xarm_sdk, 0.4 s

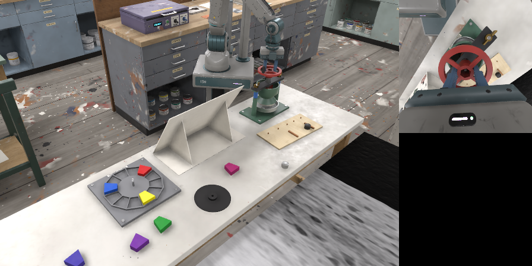R 307 291 238, 0 1 -100, -9 100 1, 38. Base. Camera 1891 158 952, -81 -12 -58, -14 99 0
arm.set_servo_cartesian([306.9, 290.9, 238.4, 179.3, 0.2, -174.9])
arm.set_gripper_position(291)
base.move(0.0, 0.0, 0.0)

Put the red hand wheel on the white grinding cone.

arm.set_servo_cartesian([306.5, 291.0, 215.6, 179.3, 0.2, -174.9])
arm.set_gripper_position(214)
